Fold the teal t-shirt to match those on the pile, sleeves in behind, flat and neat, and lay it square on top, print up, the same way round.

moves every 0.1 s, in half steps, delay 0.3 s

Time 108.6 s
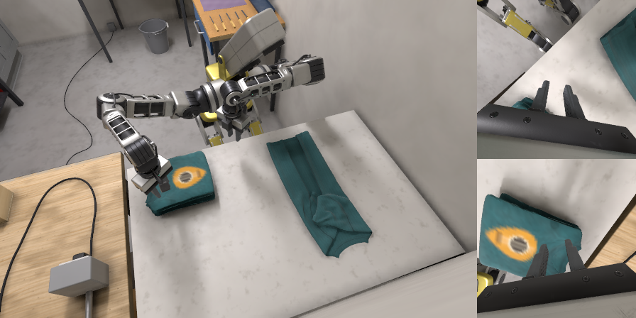C556 R431687354500600499442500419032e389648412 L490689412500600500579500439028e556637439

B447500500
B456500500
B468500500
B481500500
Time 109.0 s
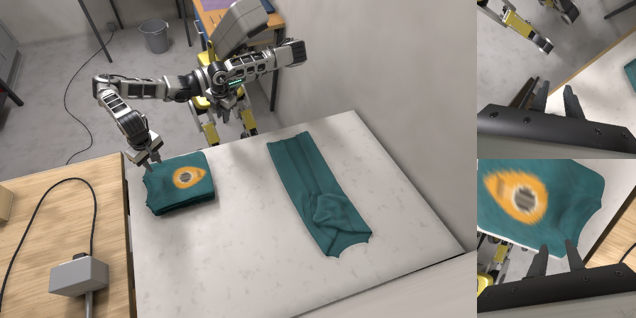C556 R420687378500600499442500419032e379648435 L479689435500600500579500439028e545637463

hold
hold
hold
hold
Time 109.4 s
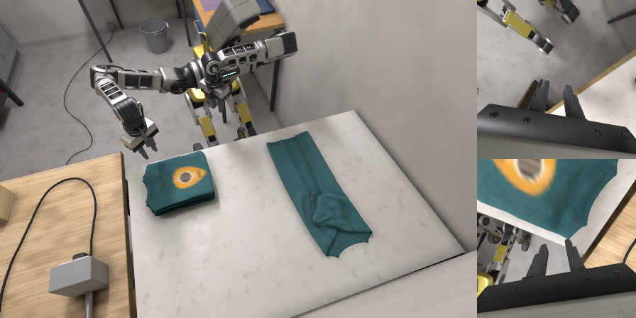C556 R416687387500600499442499419032e374648444 L475689444500600500579500439028e541637472

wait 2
R500498500 L500498500
R500490500e500490500 L500490500e500490500
R500478500e500478500 L500478500e500476500
R500464500e500464500 L500464500e500464500
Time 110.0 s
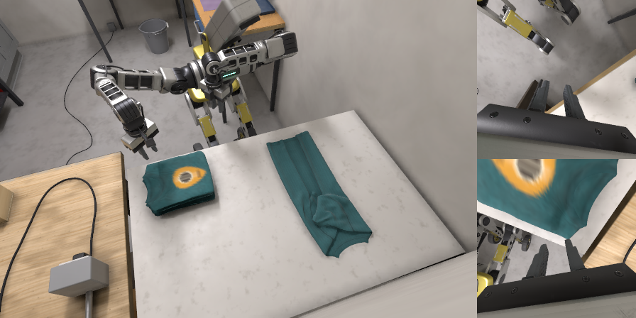C556 R416687386500600499442500419032e375648443 L475689443500600500579500439028e541637471

R500454500e502456501 L500454500e500458500
R500446500e503452500 L500446500e499454502
R500452500e502454501 L500452500e499456502
R500458500e500458500 L500458500e500458500
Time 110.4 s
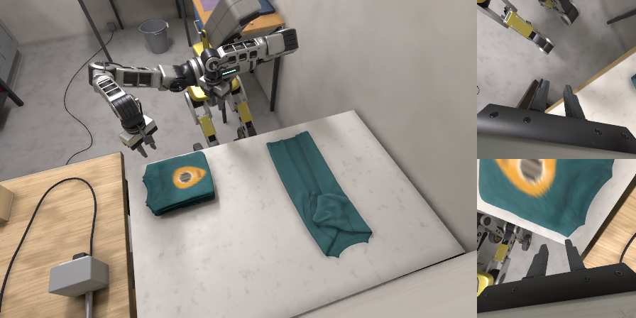C556 R416681386500600499442500419032e375641443 L475683443500600500579500439028e541630471

R500460500e500460500 L500460500e500458500
R500460500e500460500 L500460500e500458500
R500460500e500460500 L500460500e500460500
R500458500e500458500 L500458500e500460500
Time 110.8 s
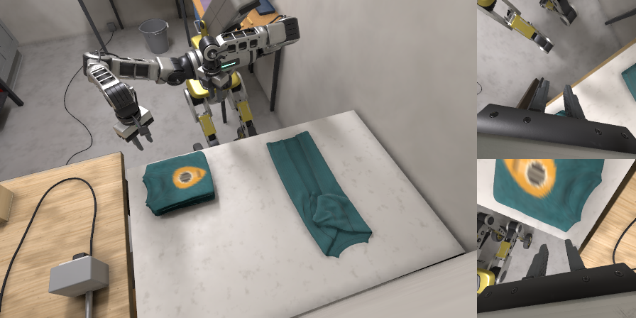C556 R416671386500600499442500419032e375631444 L475673443500600500579500439028e541621472

R500458500e500458500 L500458500e500458500
R500458500e500458500 L500460500e500458500
R500460500e500460500 L500460500e500458500
R500466500e497462500 L500464500e501460498
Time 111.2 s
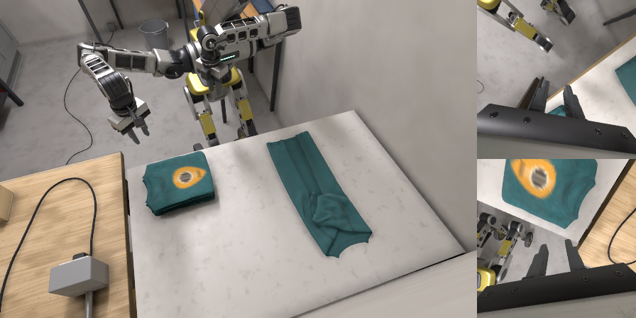C556 R416662386500600499442500419032e375622444 L475664443500600500579500439028e541612472

R500476500e496470499 L500476500e503466497
hold
hold
hold
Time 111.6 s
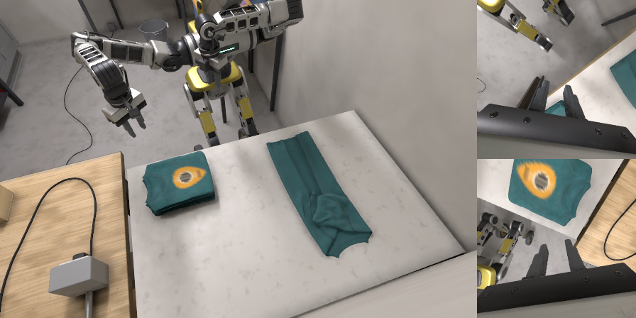C556 R416654386500600499442500419032e375614443 L475656443500600500579500439028e541604471

hold
hold
L518498494500504500500
L536500489500506500500
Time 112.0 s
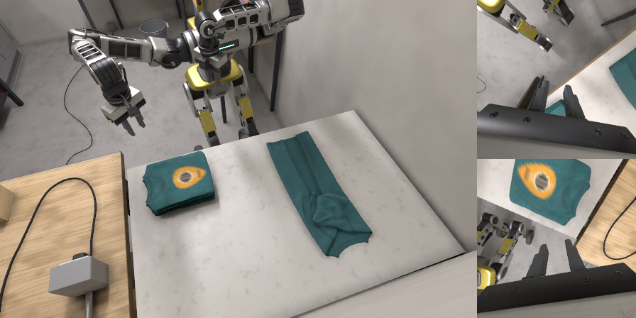C556 R416653386500600499442500419032e375614443 L475656443500600500579500439028e541603471

L548502484500508500500
L553504482498510499503
L558506482498510499500
L564508481498510499500
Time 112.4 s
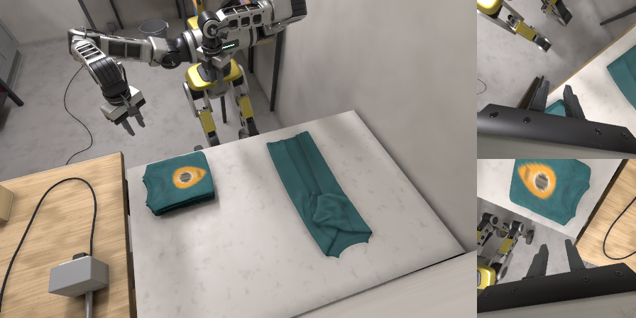C556 R416653386500600499442500419032e375614443 L480656442500600500577500436028e546605472

L571510479497512500500e551512515
L574512479497514500500
L577514479498514499500
L579518479498514499500
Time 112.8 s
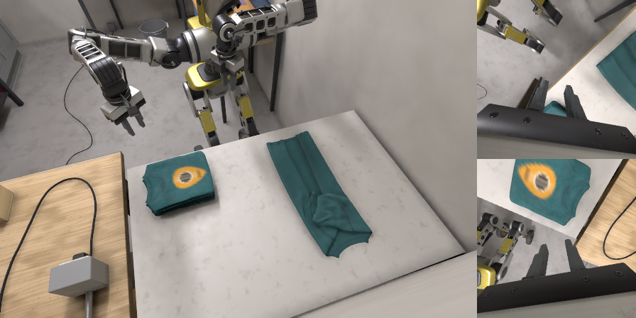C556 R416653386500600499442500419032e375614443 L493657438501600499572499431031e557608474

L581522477498516499500
L582524479497516497500
L582526481497514497500e547522525
L583530484497514497500e546524527
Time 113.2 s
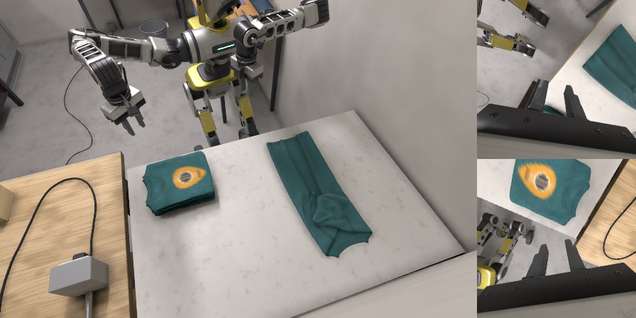C556 R416653386500600499442500419032e375614443 L509661433500600497564498423031e569613477

L581532486497516497500e543526527
L577534488498516499500
L573538489498514499500
L573544489497514497500
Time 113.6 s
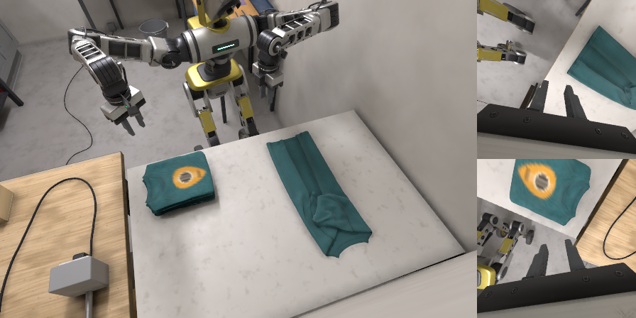C556 R416653386500600499442500419032e375614443 L527667429501600495555495416031e579619482

L569552491497514497500
L565556493497512497500
L561558494497512497500
L558558495497512497500e521526521
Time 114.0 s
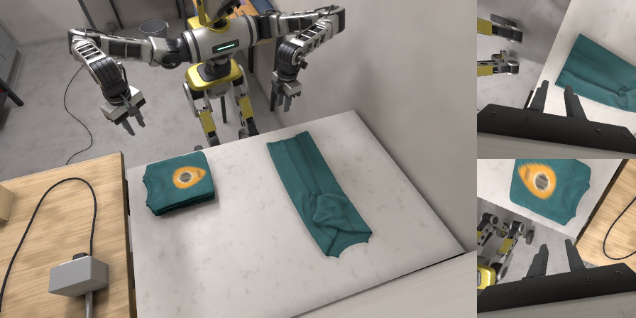C556 R416653386500600499442500419032e375614443 L543675426502600493545493411031e586627487

L552558495498510499500
L548556497498510499500
L543554500498508499500
L537548500498508499500
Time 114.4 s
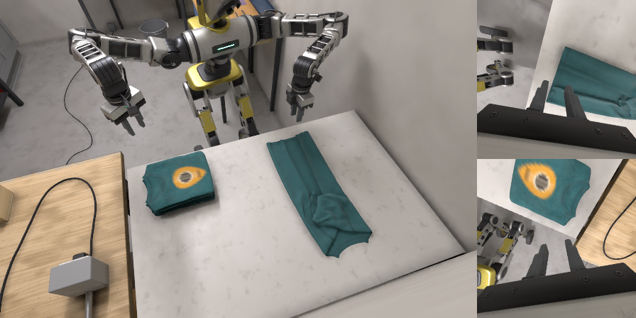C556 R416653386500600499442500419032e375614443 L555688425502600491537491407031e591633492

L533542499498506499500
L527536500498506499500
L516522500
hold
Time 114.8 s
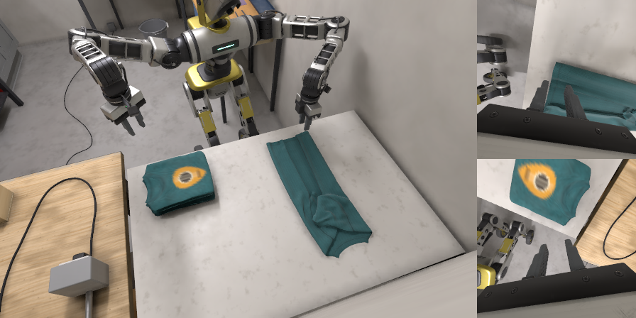C556 R416653386500600499442500419032e375614443 L564699425502600491530490405031e594639495

hold
hold
hold
hold
hold
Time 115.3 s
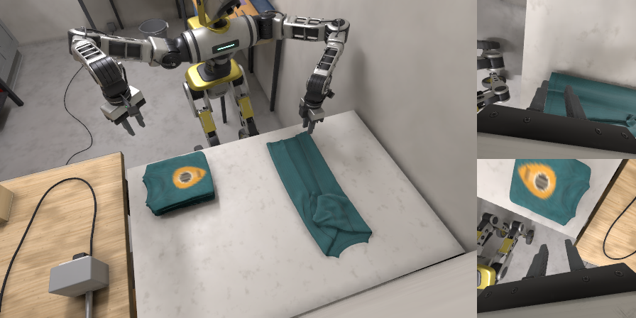C556 R416653386500600499442500419032e375614443 L567703424503599490529490405031e595640495

L498498499
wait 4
R502502501501500496500
R506506502502498491500
R512510505503498484500e490508505
R518512507504498480500e488510508
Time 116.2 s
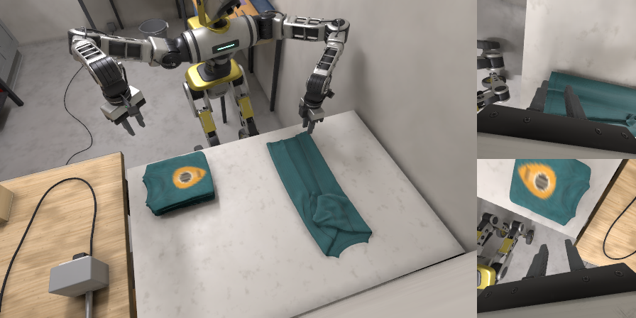C556 R416653386501600499442500419032e374614443 L567703424503599490529490405031e595640495

R523514510505498473500e485516508
R529516509506496466500e481524510
R536514510507496458500e478528510
R543508511508498451500e477536509
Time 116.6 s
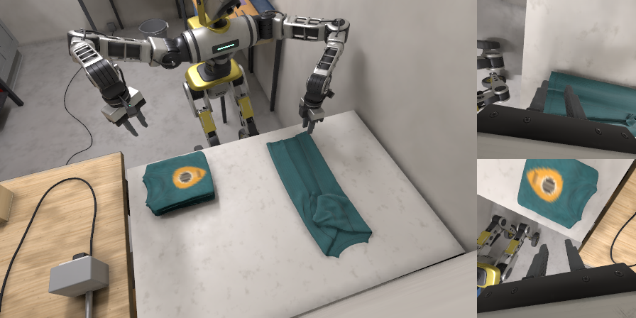C556 R419655387513599502443509418032e372617445 L567703424503599490529490405031e595640495

R550504512508498446500e477540509
R557496510509500441500e477546509
R561486506508502436500e479550506
R562474501511504430500e480556504
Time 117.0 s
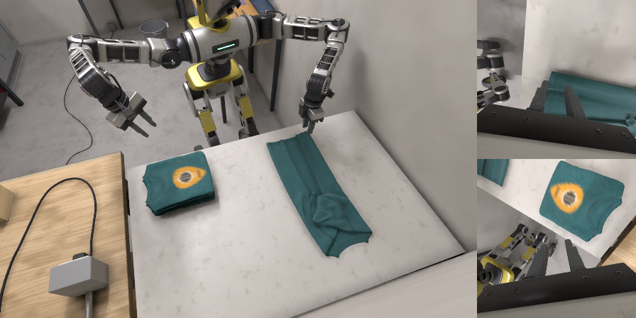C556 R428658390544589507452531418032e367624447 L567703424503599490529490405031e595640495

R563464494512508425500e484564500
R563454486514512422500e490572494
R559446475520518419500e494578489
R553440461530522417500
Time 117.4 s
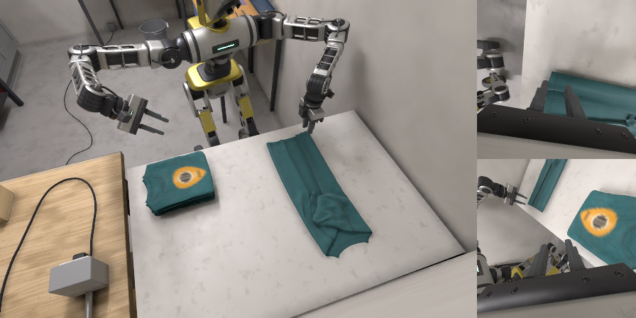C556 R441654391581557511472555422032e363636448 L567703424503599490529490405031e595640495

R550442443540524418500e514588475
R549456429552524426500e527590465
R556470424562520435500e541590459
R566488425571512445500e555582452
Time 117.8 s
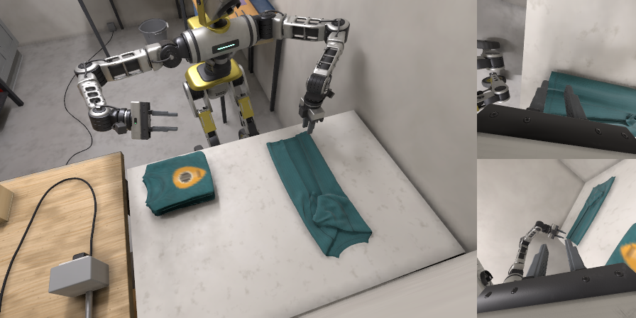C556 R453642384600500503502576435032e364653444 L567703424503599490529490405031e595640495

R583500432576502452500e567574447
R604508442577494461500e578560443
R625512460577486469500
R645512480578478475500
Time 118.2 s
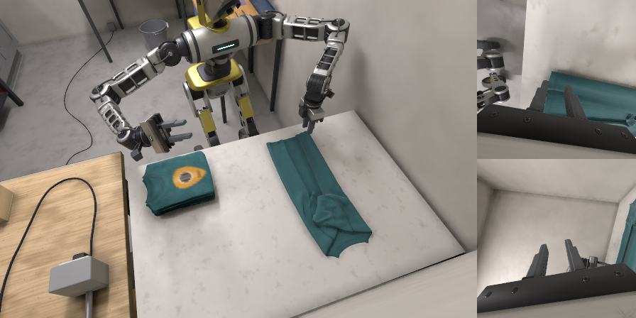C556 R466637368589460481535590474032e375671434 L567703424503599490529490405031e595640495

R662514503578474483500
R676516526575470493500
R689520553573466505500
R695532577571466519500
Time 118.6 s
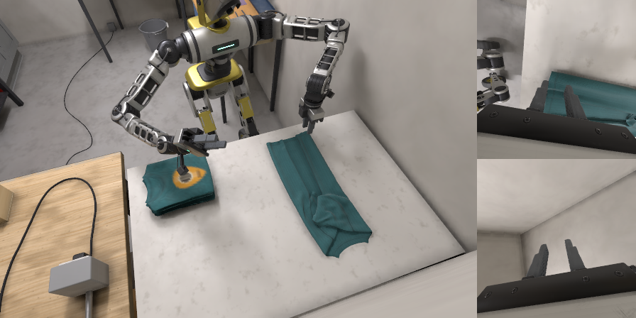C556 R494639361583455467554579529032e396680422 L567703424503599490529490405031e595640495

R684548596564470537500e614450461
R656570604552476550500e602442472
R619590606540480564500e585428478
R579602595531484572500e571420485
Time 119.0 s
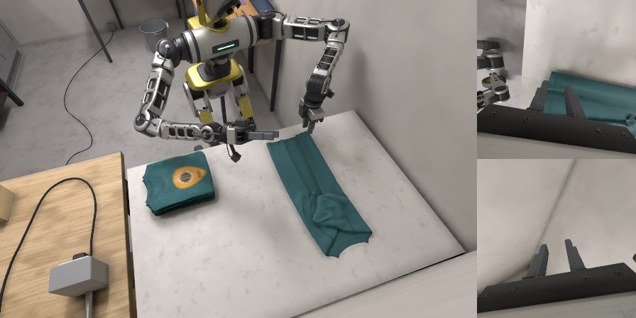C556 R535645374593479470537553576032e421674412 L567703424503599490529490405031e595640495

R541606584521488574500e562422493
R509604572514490576500e557420499
R482594561509492574500e548420502
R462582549505496571500e540424509
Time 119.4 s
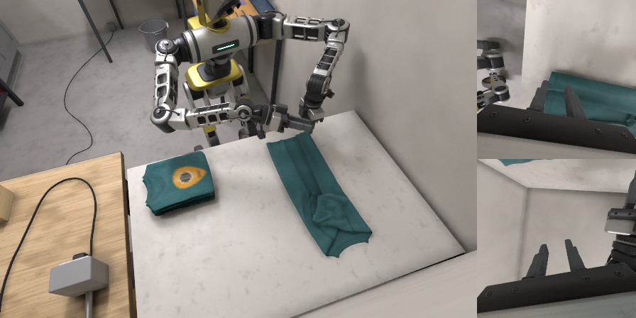C556 R558664395594531484503539592032e437659408 L567703424503599490529490405031e595640495

R447566536503498566500e539426513
R440554527502498562500e534434516
R435538520500500558500e530440518
R433526513499502552500e527450518
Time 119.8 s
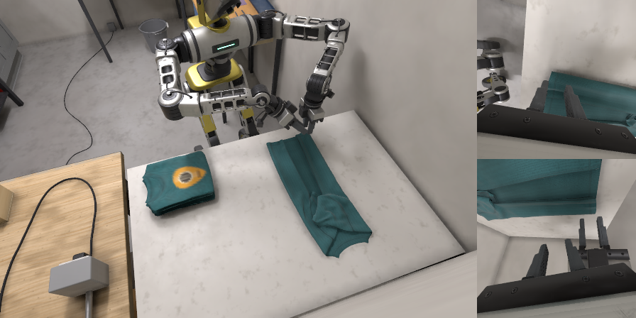C556 R554683407566575491481528594032e446642410 L567703424503599490529490405031e595640495

R437514509500504545500e521452518
R442508505500504540500e518458519
R449502504500504534500e517464517
R459498504499502528500e514474515
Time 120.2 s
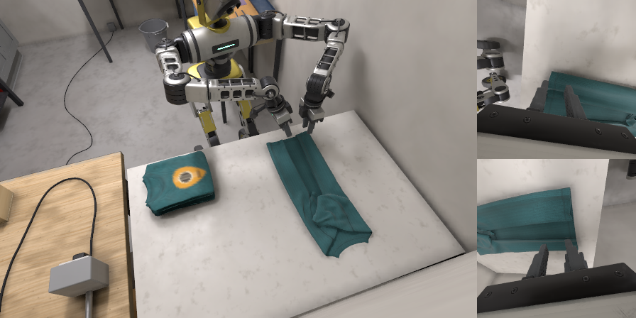C556 R540691411531595491472518594032e452631413 L567703424503599490529490405031e595640495

R470496501499502520500e509480511
R479496500499502513500e506486508
R487498499499502507500
hold
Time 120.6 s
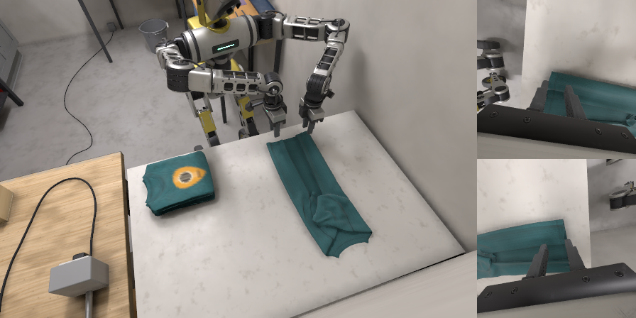C556 R530691412508599490471512595032e454625416 L567703424503599490529490405031e595640495

hold
hold
hold
hold
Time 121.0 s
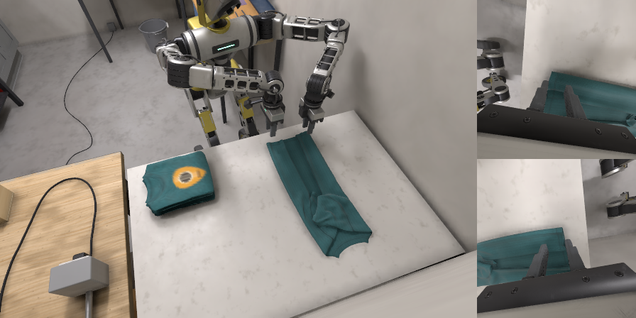C556 R528691412503599490471511595032e455624417 L567703424503599490529490405031e595640495

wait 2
R503520500 L501506498
R504538498 L501512498
R504544498502500501500 L500514500
R506540500 L500512500
R504538501 L500512500
R503536500 L501512498
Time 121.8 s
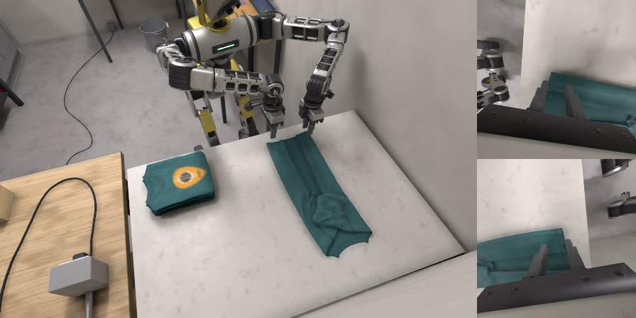C556 R528696412503599490471511595032e456627416 L567704424503599490529490405031e595641495

R503532500e506510500 L501510498498500499500
R503528500 L500510500
R503524500 L500512500
R501522498 L500512500
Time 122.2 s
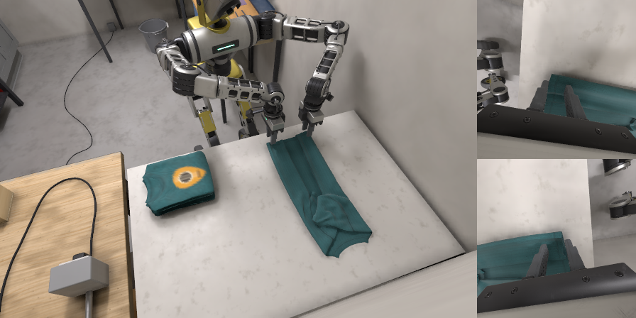C556 R529704412503600490471510595032e458631416 L567707424503599490529490405031e595642495

R501518498 L500512500
R502516501 L500510500
R502514501 L500510500
R500512500 L500510500
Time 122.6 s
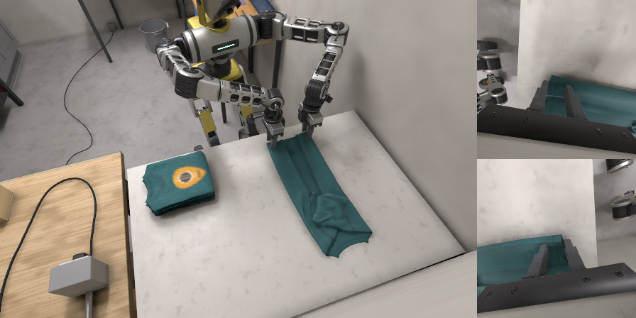C556 R529709412503599490471510595032e459633416 L567709424503599490529489405031e595643495

R501510498 L500510500e497498495
R501508498 L500510500
R500504500
hold
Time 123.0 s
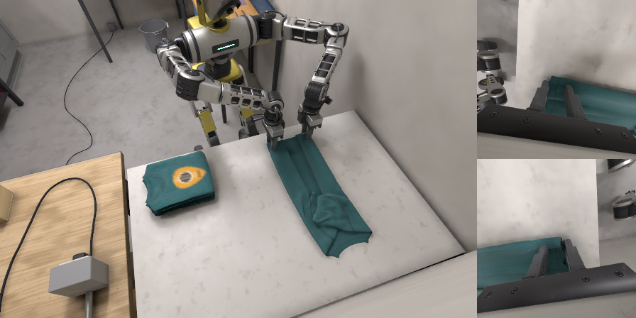C556 R530712412503599490471510595032e459635416 L567711424503599490529489405031e595644494

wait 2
R500502500 L500504500
L500506500
R500504500 L500506500
hold
R500504500 L500508500
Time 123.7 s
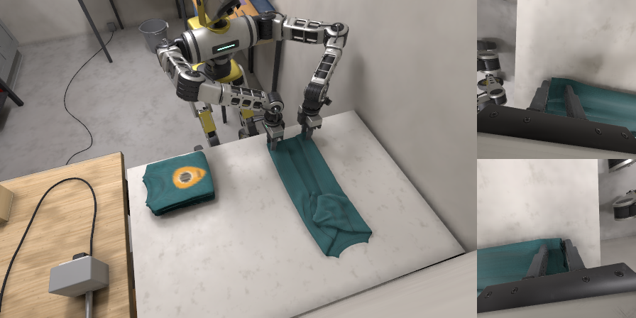C556 R530712412503599490471510595032e460636416 L567712424503599489529489405031e594644494

hold
R500506500
hold
hold
hold
R500504500
hold
L500506500
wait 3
L500508500
R500504497500500500496 L501508498502500501497
L503508497
R501506496502500501495 L501506496503500500496
R502504494 L501506496
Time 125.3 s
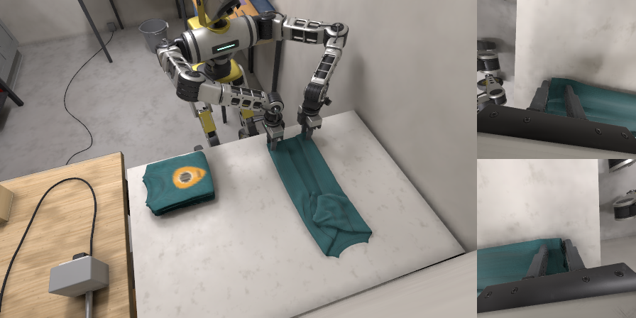C556 R530713412503599490471510595029e460636416 L567712424503599489529489405028e594644494

R502504494500500500495 L503508497500500500495
R502506494 L501508496
R501506496500500500496 L501508496502500501496
R501506493 L502508494
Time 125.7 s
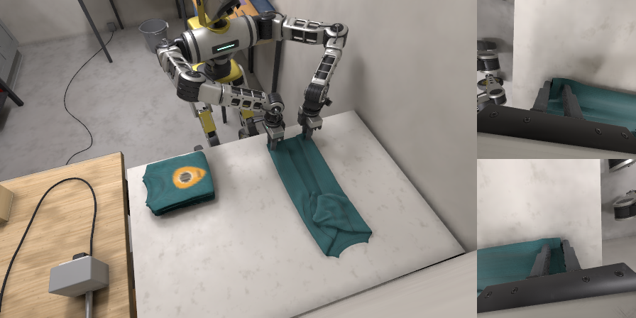C556 R530713411503599490471510595019e460636416 L567712423503599489529489405020e594644493

R501506496502500501496 L502508494501500498495
R501506493 L502508494
R501506493502500501497 L502508494500500500496
R501506493 L502510494
